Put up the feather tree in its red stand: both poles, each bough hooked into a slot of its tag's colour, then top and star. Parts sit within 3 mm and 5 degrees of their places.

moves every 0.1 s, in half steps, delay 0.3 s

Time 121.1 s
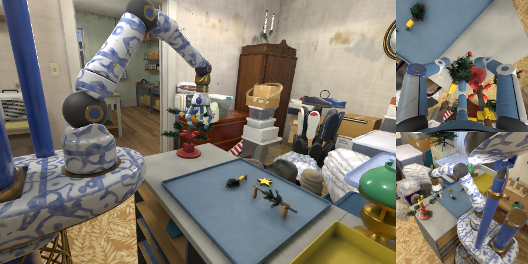C517 R502555469498599490419505558056t500466646i530518646m468519646e454459421

R448474552485472506500
R469488532489484505500
R486496515495492503500
hold
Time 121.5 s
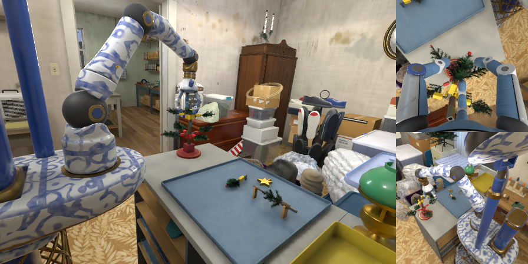C517 R487543483498597477406506533056t500466646i530518646m467519646e450461428

hold
hold
R507506503
R513510505
R512512506
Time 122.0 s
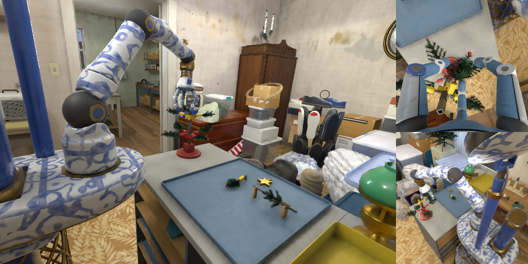C517 R485542486498597474404505527056t500465646i530518646m467519646e450464432

R505508504
R501508504
R499510506
R500512503
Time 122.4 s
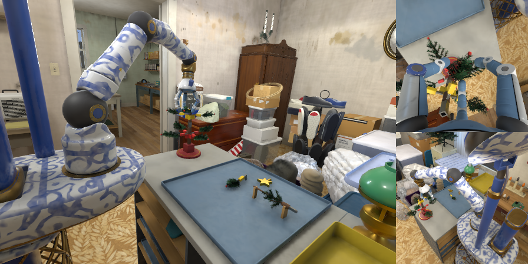C517 R487544487498597474404505527056t500465646i530518646m467519646e451465433

R500512500
hold
hold
hold
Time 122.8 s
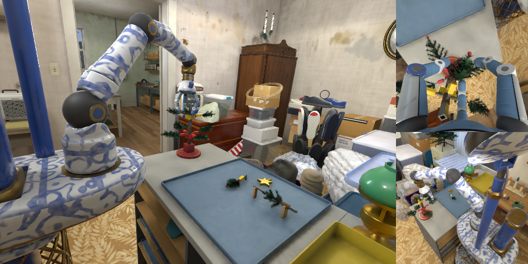C517 R487546487498597474404505528056t500465646i530518646m467519646e451466434

R499510498
R499520498
R500522500e496506508
R500516500t500505499i495496499m506495499
R500510500t500502500i498499500m502498500
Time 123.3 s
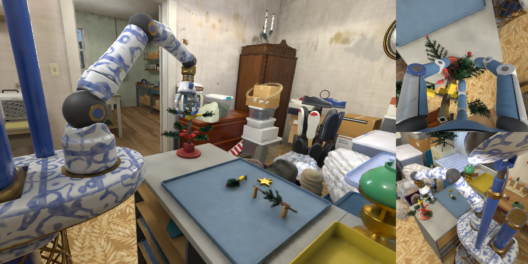C517 R487548487498597474404505528056t500465646i530518646m467519646e452466434

Rt500499500i501500500m499500500
Rt500499500i501501500m499501500
Rt500498500i502501500m498501500
Rt500498500i502501500m498501500
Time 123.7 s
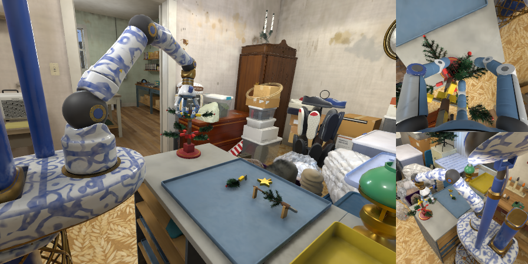C517 R486551487498597474404505528056t500465647i530518646m467519646e451467435

Rt500496500i503502500m497502500
Rt500496500i503502500m498501500
Ri503501500m499500500
Rm501500500
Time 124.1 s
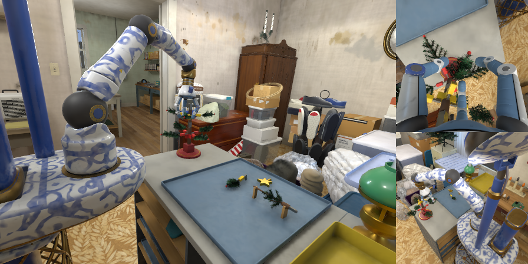C517 R487551487498597474404505528061t500463647i532519647m465520646e451467435

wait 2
R499486498t500495500i505503500m496502500
R500472497
R505452494502502499500i504502500
R516440491504506499500
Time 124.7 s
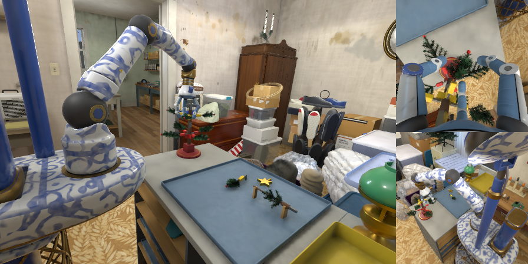C517 R487551487498597474404505528066t500459647i535521647m464521646e451467435

R541452478514514500500
R568478464522524499500
R584516445520530498500
R585546430516532498500
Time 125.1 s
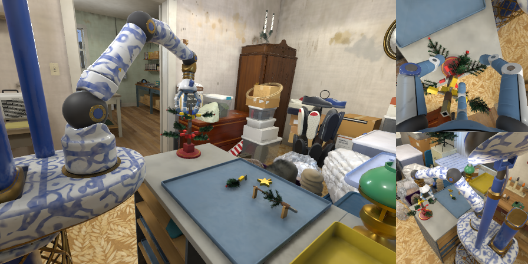C517 R488542486498597476405505529075t500454647i540523647m460523646e451465432

R578568420510530500500
R571576417507526500500
R566582416503524498500
R561582417500524497500
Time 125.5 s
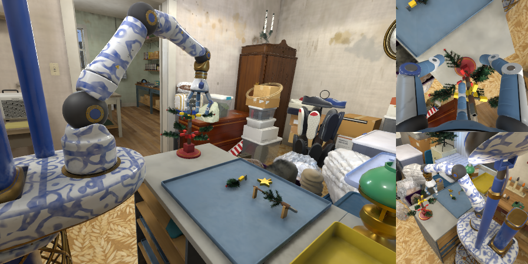C517 R503545476495599490412501548076t500454647i540523646m460523646e455461424

R560582418500524497500e538520495
R562582419502522496500e540524494
R562582419503522493500
R562582419503522493500
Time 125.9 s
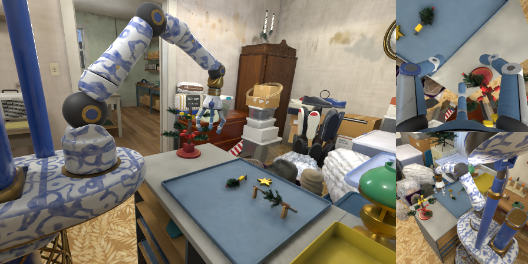C517 R517561459494600494423499563076t500454647i540523646m460523646e463463419

R562580419504524492500
R560576423504524492500
R546558440504518495500
R531540461504512495500
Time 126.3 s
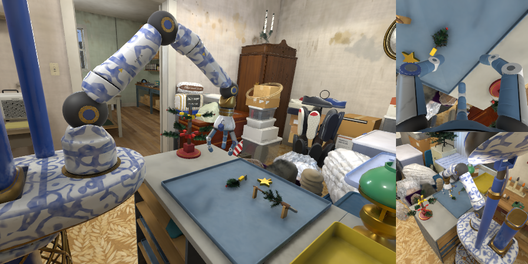C517 R531579442496600496434500575076t500454647i540523646m460523646e473469417

R514518482502506496500
R504506492
hold
hold
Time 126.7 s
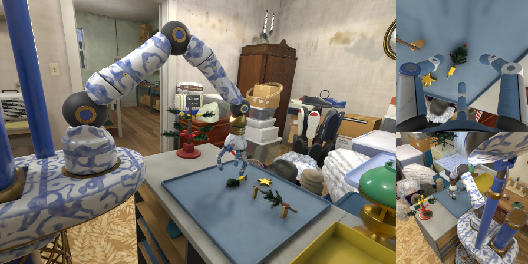C517 R541592430499600500445500584076t500454647i540523646m460523646e482476413

R500506503500502500500
R500516503500504500500
R498532504500506500500
R498544504500506500500
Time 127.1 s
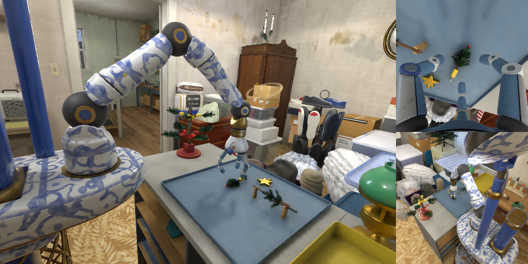C517 R541593429500600500446500584076t500454647i540523646m460523646e483476413

R498548504500504500500
R500546503
R500536500
R500524500
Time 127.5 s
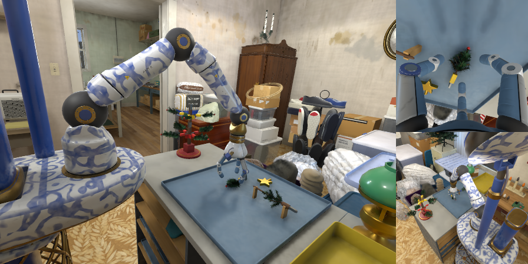C517 R541600430500600500449500586076t500454647i540523646m460523646e485480414

R500512500
hold
hold
R499498498t500503500i498499500m502499500
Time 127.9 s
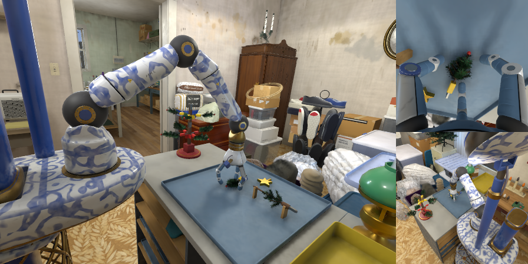C517 R541607430500600500450500586076t500454647i540523646m460523646e488484415

Rt500505500i496498500m504498500
Rt500505500
Rt500505500i496498500m504498500
Rt500505500i496498500m504497500
Rt500505500i496497500m504497500
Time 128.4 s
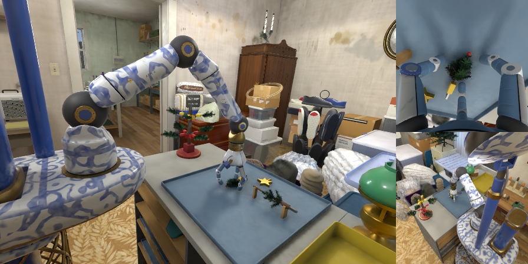C517 R541607430500600500450500586072t500456647i539522647m461522646e488485415

Rt500505500i496497500m504497500
Rt500506500i496497500m504498500
Rt500500499i496498500m500501500
Ri495498500m499500500
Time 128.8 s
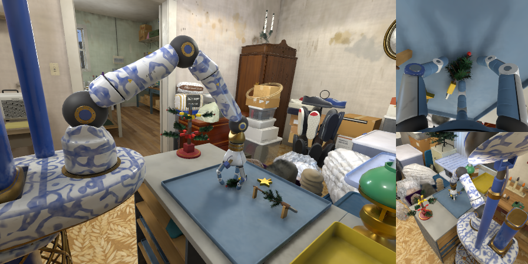C517 R541607430500600500450500586061t500462647i534520647m466519647e488485415

Rt500505499i496498499m504496499
Rt500509499i493496498m510493498
Rt500509498i493496497m511494497
Rt500508498i492496497
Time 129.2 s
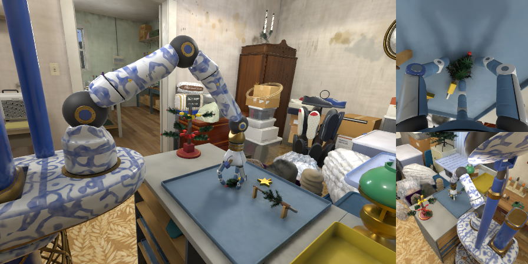C517 R541607430500600500450500586058t500463646i531518647m466520647e488484415

R500498500
R500484500
R500464500i493496498e485480503
R500438500
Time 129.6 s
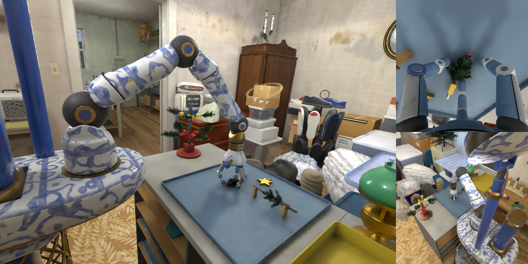C517 R541607430500600500450500586055t500465647i529517646m468520647e488484415

R501422502
R502430499500502500500
R500450500
R500476500
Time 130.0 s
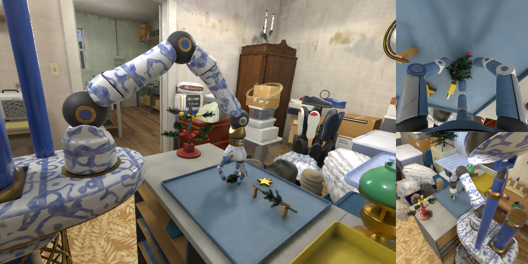C517 R541600430500600500450500586055t500465647i529517646m468520647e485480415

hold
hold
R500500500
R498496504
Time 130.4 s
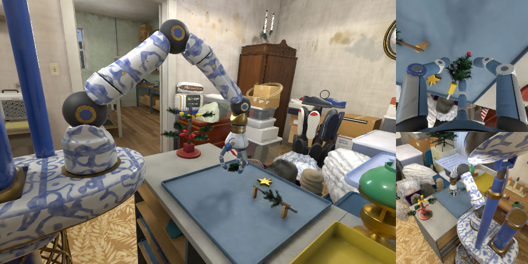C517 R541589430500600500450500587055t500465647i529517646m468520646e481474413

R493486517502510499500
R486472535503524498500
R471450560505540497500
R459430581507552495500
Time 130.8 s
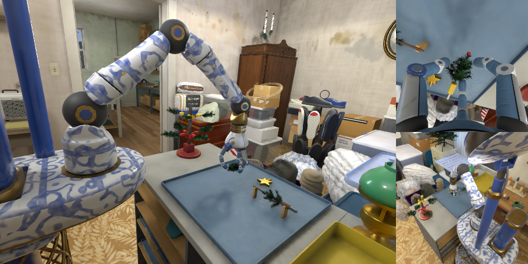C517 R541588430500600500451500587055t500465647i529517646m468520646e481474413

R452418591508556494500
R450418592508554497500
R450418592506552498500
R451416594506550498500t500508498i492497499m508493498
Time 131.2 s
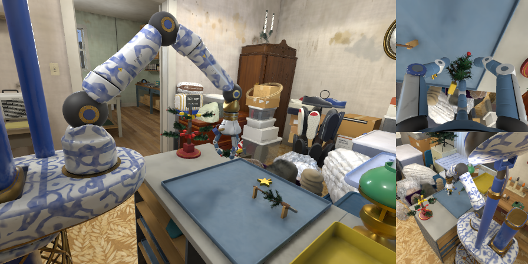C517 R534577444504600503480498598055t500465647i530517646m468520646e472469418

R451416594506550498500
R454418594506550498500e445492529
R458422599506550498500
R457426605508550497500
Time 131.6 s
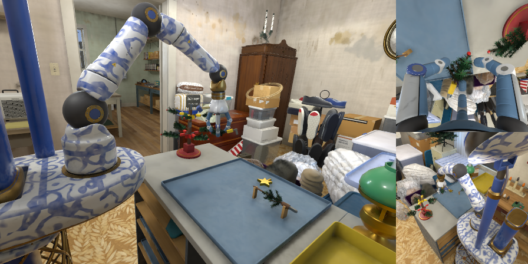C517 R524559464508600506517493598055t500465647i529517646m468520647e458462423

R461432607509554496500
R466440610512558496500
R468450616516562498500
R468460621520566503500
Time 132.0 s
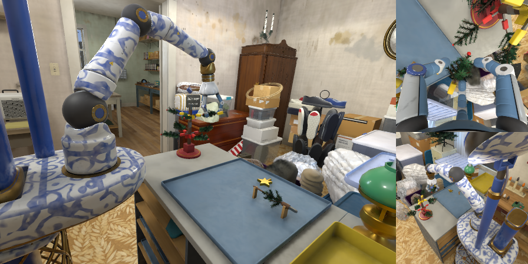C517 R515543484512599506551488585055t500465647i529518647m467519647e448461429

R468474624525570507500
R471490624528574512500
R471510614530576518500
R472528596529574524500
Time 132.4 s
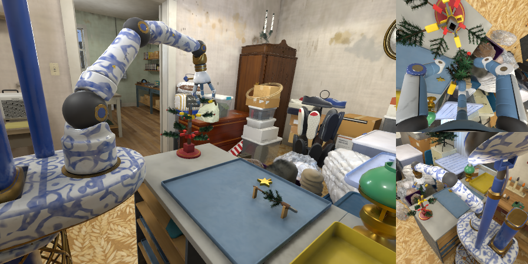C517 R508533509516598510583481552055t500465647i529518647m467519647e445469440

R473538569524566530500i493496498m509494498
R475540545519556530500
R483534524512540523500
R491524511506526515500
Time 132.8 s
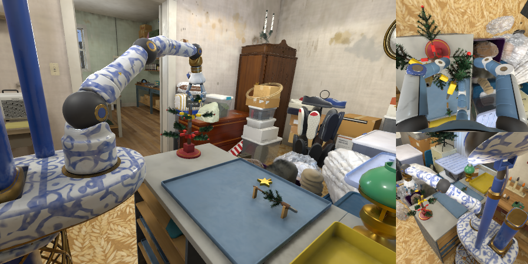C517 R501535531511597521599489498055t500465647i529518647m467519647e448483451

R498512504503512508500
R500504500
hold
hold
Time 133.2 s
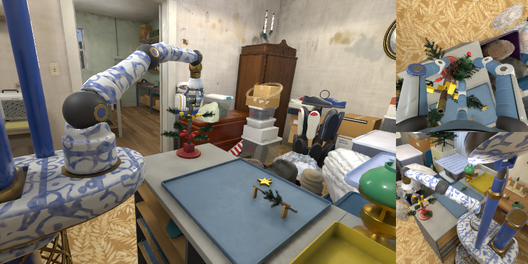C517 R498542537503597526596505472055t500465647i529517647m467520647e450488453

R495504496504498502500
R489508491506498505500
R490508490
R495506493m510495498
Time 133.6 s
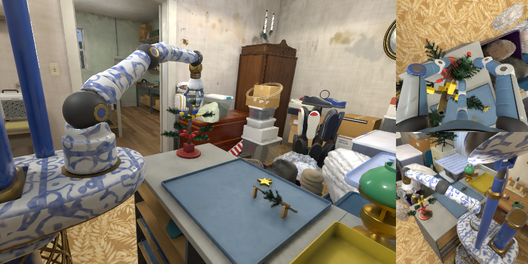C517 R498542536502596526596506472055t500465647i529517647m467520647e450487453

R499508496
R501510494
R500510497
R500512500
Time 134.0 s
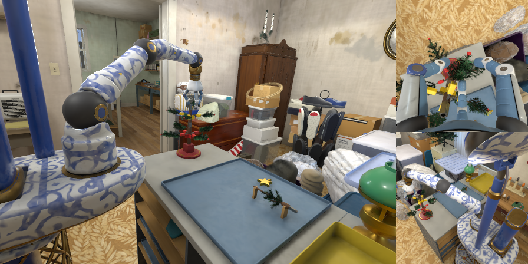C517 R496544535500596529596508473055t500466647i529517647m467520647e448483451

hold
hold
hold
hold
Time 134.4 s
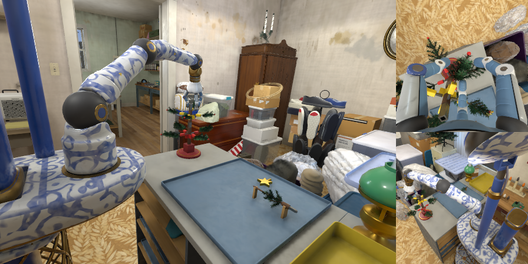C517 R496546535500596529596508473055t500466647i529517647m468520647e448483451

R500510500
R500520500
R498522501
R499516498t500506498i495497498m507495498
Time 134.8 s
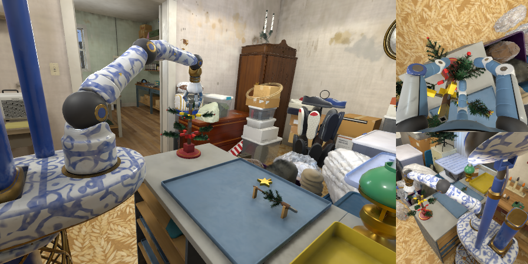C517 R496546535500596529596508473055t500466647i529517647m468520647e448483451

R499508498t500502500i498499500m502498500
R500502500t500499500i501500500m499500500
Rt500498500i501501500m499501500
Rt500498500i501501500m498501500
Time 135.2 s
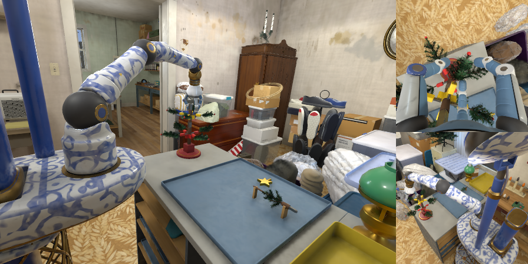C517 R496550535500596529596508473055t500466646i530518647m468521647e448483452

Rt500498500i502501500m498501500
Rt500497500i503502500m497502500
Rt500496500i504502500m498500500
Rm500499500
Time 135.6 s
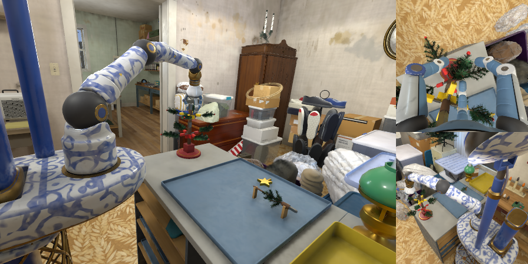C517 R496551535500596529596508473059t500463647i531519647m466522647e448484452

Rm501498500
hold
hold
R500486500t500496500i504502500m496502500
R501470502
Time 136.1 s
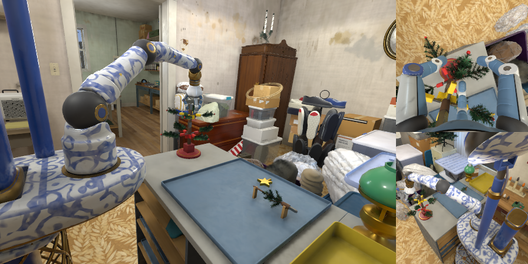C517 R496551535500596529596508473066t500459647i535521647m464521647e447484452

R503450498500500497500
R510438490498502494500
R524436465497504485500t500498500i502501500e478468483
R541448437495504476500
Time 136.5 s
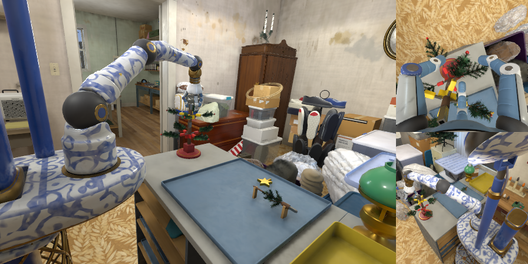C517 R496546535500596529596508473072t500456647i538522647m462522647e448483452

R551466410493504466500
R557482391491502460500
R554502383488498459500
R547518380485496459500
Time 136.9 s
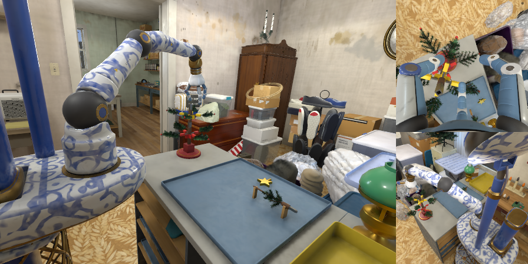C517 R502535526513596527596495471075t500454647i539523647m461523647e444476448

R543532381484492460500
R540540381481490462500
R540548381479486463500
R542552384477484465500
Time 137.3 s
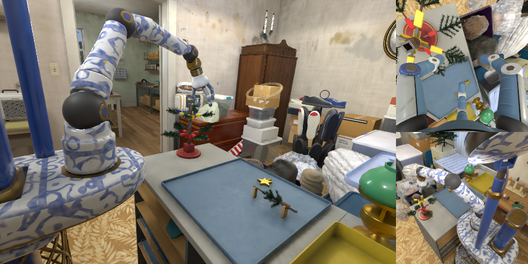C517 R514536501539590520590466474075t500454647i540523647m461523647e432463437

R541554385475482469500
R539558386475478471500
R536564388475474479500
R536570388478472486500
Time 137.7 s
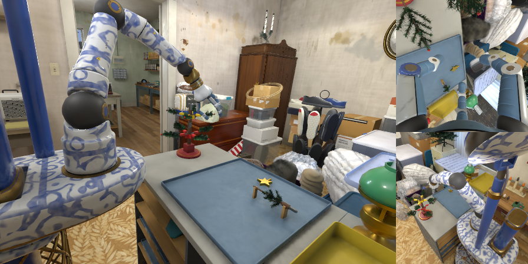C517 R523546477559580513581442490075t500454647i540523647m461523647e426458430

R534574390481472494500
R532576389483472500500
R531576392487472506500
R531574392493470510500
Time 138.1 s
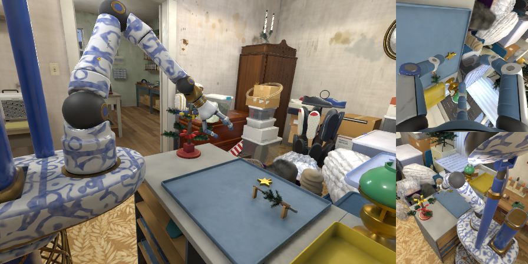C517 R530558456567573513572432512075t500454647i540523647m461523647e430458431

R533572391498466514500e630514420
R533566395502464516500e622524416
R527550414504470517500e597526426
R518532438504478512500
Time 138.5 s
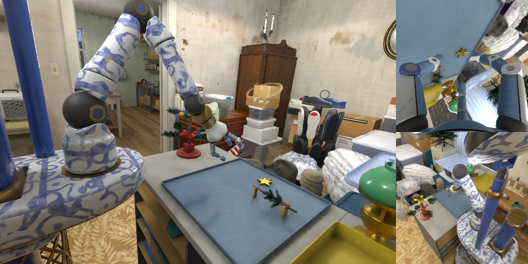C517 R538575431561577521568436535075t500454647i540523647m461523647e452459423

R507516468502488506500
hold
R502500499
R502500499500500500500
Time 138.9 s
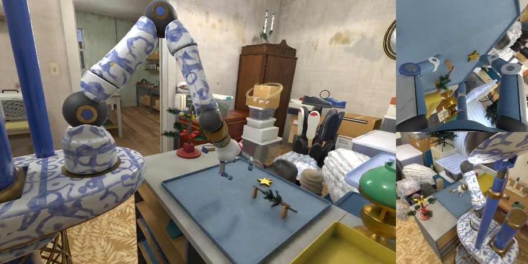C517 R542585416548581534566441547076t500454647i540523647m461523647e472464409

hold
B500499500
B500493500
B500482500
